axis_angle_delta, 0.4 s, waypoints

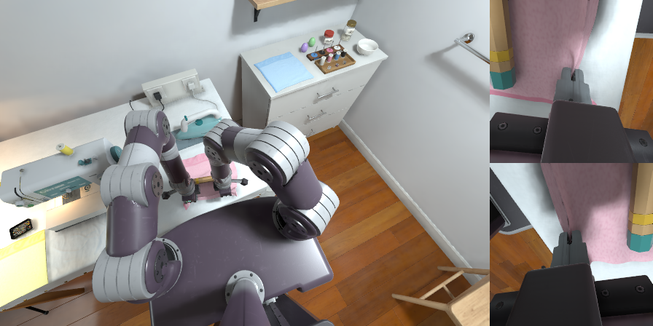R 311 -33 28, 0 0 -100, 99 -15 0, 4. L 332 118 28, -1 -1 -100, -99 15 1, 3. Base. Camera 2 -20 924, 42 -15 -89, -32 -95 0

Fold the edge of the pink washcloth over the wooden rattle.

right position: 5.5 -0.8 3.0; rotation: -0.69 -0.71 -0.16 0.4; gripper: 0.5
left position: 5.1 -0.7 3.0; rotation: 0.83 0.15 0.54 0.8; gripper: 0.0
base: 0.0 0.0 0.0
